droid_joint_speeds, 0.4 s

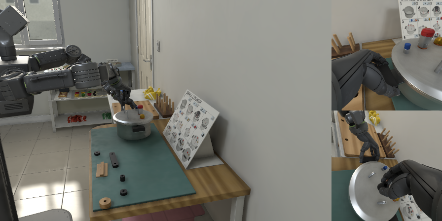R joints 104 38 -104 107 72 -53 47, 543 -64 201, 0 0 -100, 86 51 -1, 12, tips 12 28 104, 20 51 105, 5 54 105, -9 35 47, -18 35 43. L joints 103 26 -142 83 63 7 100, 615 59 91, -10 -64 -77, -99 16 0, 60, tips 13 -3 105, 18 -76 105, 3 -76 105, -11 -76 102, -23 -77 91. Torso joints 707. Base. Camera 184 -1386 624, 40 86 -33, 91 -42 0

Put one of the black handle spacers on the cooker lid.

[-0.08, -0.25, -0.01, -0.22, -0.06, 0.03, 0.07, 1.00, 0.000, 0.000, 0.000, 0.000, 0.000, 0.000, 0.000, 0.000, 0.000, 0.000, 0.000, 0.000, 0.000, 0.000, 0.000, 0.00, 0.00, 0.00, 0.00, 0.00, 0.00, 0.00, 0.44, 0.000, 0.000, 0.000, 0.000, 0.000, 0.000, 0.000, 0.000, 0.000, 0.000, 0.000, 0.000, 0.000, 0.000, 0.000, 0.000, 0.000, 0.000, 0.000]
